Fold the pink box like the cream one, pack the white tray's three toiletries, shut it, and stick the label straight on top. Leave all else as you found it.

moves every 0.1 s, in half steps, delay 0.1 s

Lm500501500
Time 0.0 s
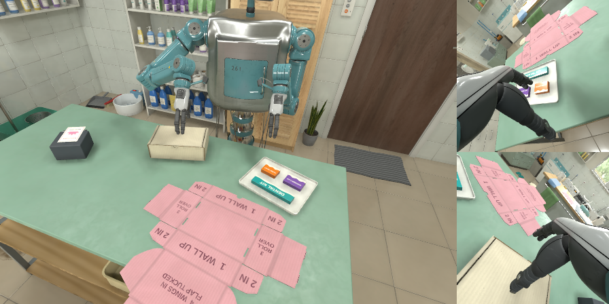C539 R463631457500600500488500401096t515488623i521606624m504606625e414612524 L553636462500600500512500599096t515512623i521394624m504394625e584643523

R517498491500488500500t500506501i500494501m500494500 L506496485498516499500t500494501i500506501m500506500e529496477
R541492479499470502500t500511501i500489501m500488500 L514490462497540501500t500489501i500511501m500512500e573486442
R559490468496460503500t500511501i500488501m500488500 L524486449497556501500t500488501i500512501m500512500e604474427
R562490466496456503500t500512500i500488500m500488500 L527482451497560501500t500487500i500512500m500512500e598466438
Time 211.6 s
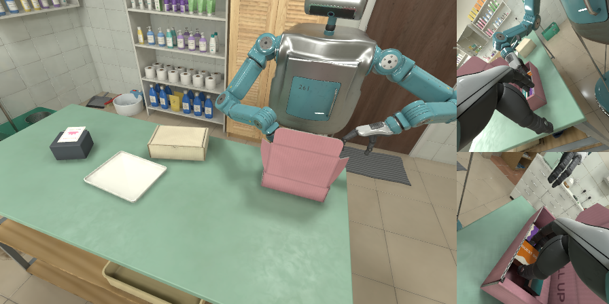C539 R567661433504600496595495468042t515513624i521570625m504570625e507631499 L629640431486599502598514485082t515502625i521405625m505405625e723603455

R500500500
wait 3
R500498500
hold
R498498499
hold
hold
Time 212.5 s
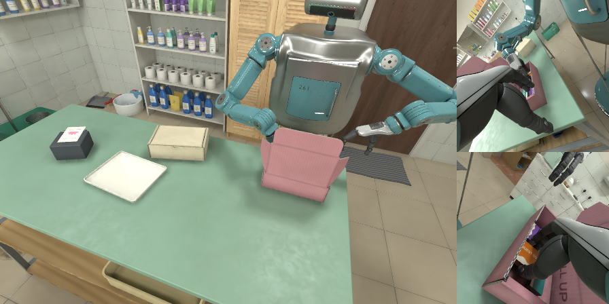C539 R567662433504600496594495468042t515513624i521570625m504570625e507631500 L629640431486599502598514485082t515502625i521405625m505405625e723603455

hold
R501504503
R503510504
R502514501
R500516500
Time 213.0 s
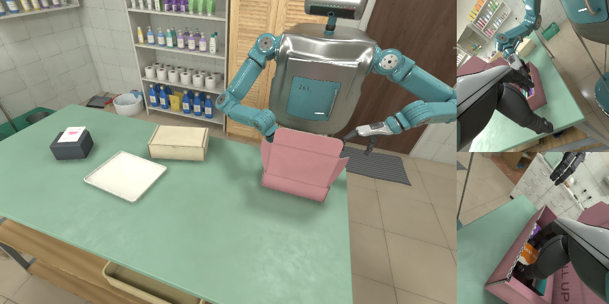C539 R567663433504600496594495468042t515513624i521570625m504570625e507631500 L629640431486599502598514485082t515502625i521405625m505405625e723603455

R500516500
R500514500
R499508497
R498504495
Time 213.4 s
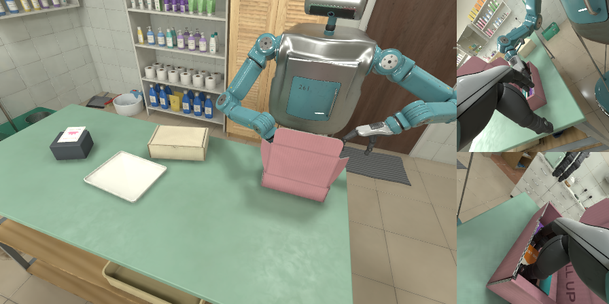C539 R567667433504600496594495468042t515513624i521570625m504570625e508632501 L629640431486599502598514485082t515502625i521405625m505405625e723603455

R498500492t499513499i500494499
R498500492
R498502495
R499502497
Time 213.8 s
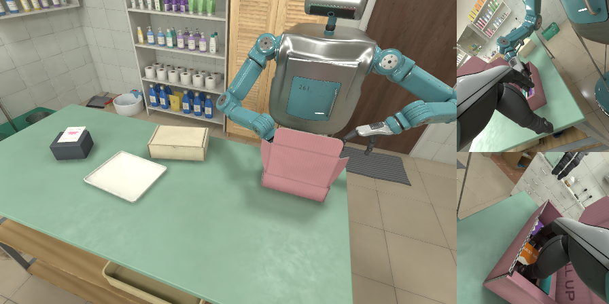C539 R567667431504600496594495468042t514514624i521570625m504570625e508632500 L629640431486599502598514485082t515502625i521405625m505405625e723603455

hold
hold
Rt500506499i500497499m500497499 L489478478503478502500t500496500i500506500m499505500
Rt501500500i500499500m500499500 L481454455506456501500t500490500i500512500m499511500
Rt500499500i500501500m500501500 L475444450505450503500t500490500i500512500m500512500
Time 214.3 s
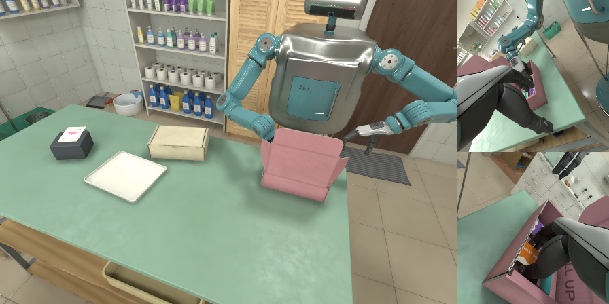C539 R567667431504600496594495468042t514514624i521570625m504571625e508632500 L629638429486599502599514491080t515501625i521406625m504406625e722603454

Rt500499500i500502500m500502500 L472446452507450504500t500491500i500512500m500512500
Rt500499500i500503500m500503500 L469448457507452504500t500491500i500512500m500512500
Rt500498500i500503500m500503500 L469450462506454506500t500491500i500512500m500512500
Rt500493500i500511500m500511500 L469450465506454506500t500491500i500511500m500512500
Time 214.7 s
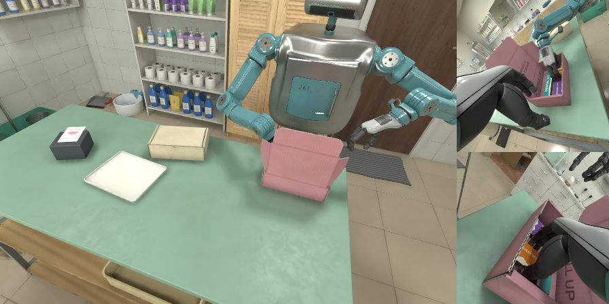C539 R567667431504600496594495468046t514511624i521572625m504573625e508632500 L623626419484599501595515528052t516489625i521422625m504421626e718604448

Rt500492500i500513500m500513500 L467450468506456506500t500491500i500505500m500506500
R500500500499500502500t501496500i500511500 L463452472507458508500t500490500i500504500m500505500
R498500499498500503500t501500500 L459452475509458509500t500498499m500502499
R498500499499500506500 L453454481511460513500t500495498i500506499m500504499
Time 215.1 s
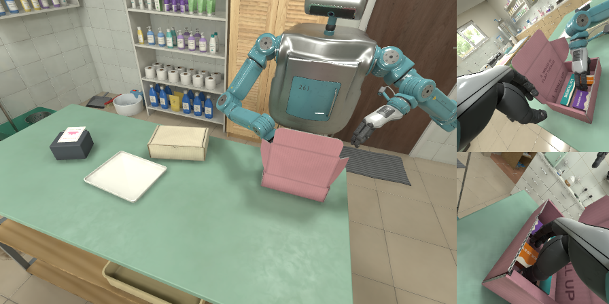C539 R567667431504600495594495468066t515505624i521585625m504585625e508632500 L615616412479598500580518558031t515478625i521432625m504432626e708606440

R498500499498500508500 L449454485514464517500t500499500i501500500m500501500
R498500499495500509500t500501500 L446456491517466519500t500495500i500501500m500501500
R500500500495500509500 L447460493517468519500t500492499i500503499m500501499
R500500500 L465476497511480513500t500498500i500499500m500499500
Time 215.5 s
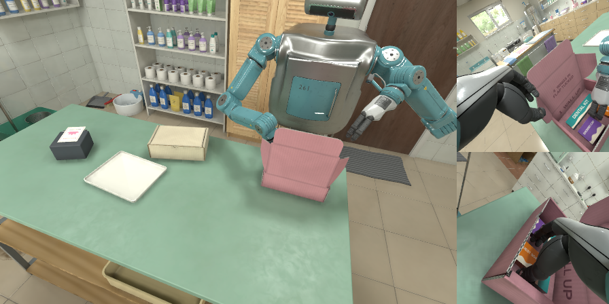C539 R566667431498600493595500468066t515506624i521587625m504587625e508632499 L604605408468595502559518579025t516475624i521435625m504435625e693608430

hold
hold
L500500500
hold
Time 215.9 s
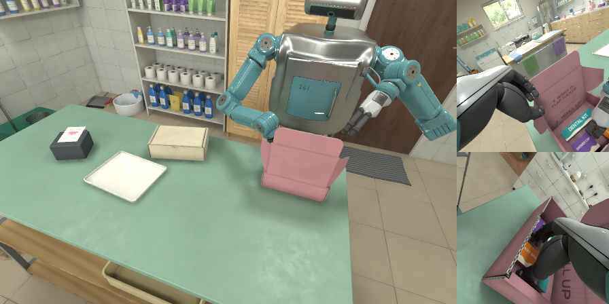C539 R566667431496600492595501468065t515507624i521587625m504587625e508632499 L600602408462592504550517585023t515472624i521434625m504434625e688608428

hold
L499500502
R500502500
hold
hold
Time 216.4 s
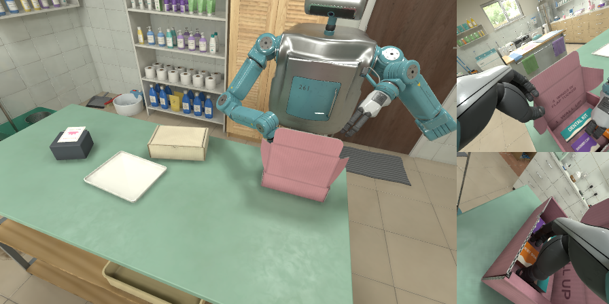C539 R566667431496600492595501468065t515507624i521587625m504587625e508632499 L599602408462592504550517585023t515472624i521434625m504434625e688608428

hold
L456472464519484499500
L415446430536470497500
L413452434534472496500
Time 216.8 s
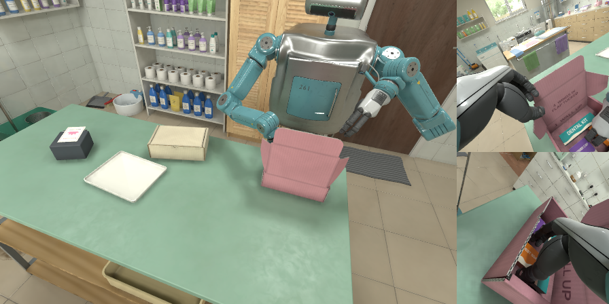C539 R566667431496600492595501468065t515507624i521587625m504587625e508632499 L594598403462592509544509589023t515472624i521434625m504434625e682606425

R500502500 L441476454522480498500
L473510474510490499500
R502502501 L490540485503496499500
R500504500 L498554492
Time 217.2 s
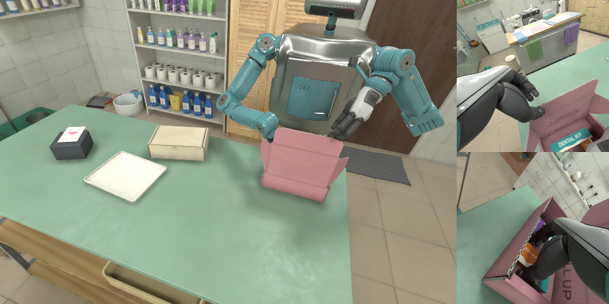C539 R566667431496600492595501468065t515507624i521587625m504587625e508632499 L583596394462591518533495594023t515472624i521434625m504434625e664598419

R500506500 L499552497
R500506500 L500548500
R500508500 L501546503
R500512500 L501544503
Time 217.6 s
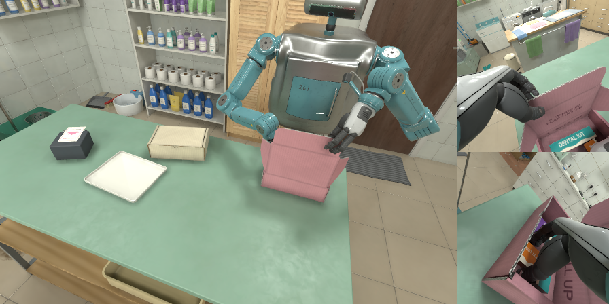C539 R566668431496600492595501468065t515507624i521587625m504587625e508632499 L583607394462591518532495594023t515472624i521434625m504434625e667604422

R500514500m500501500 L503540504
R497514501 L502524501
R497514501
hold
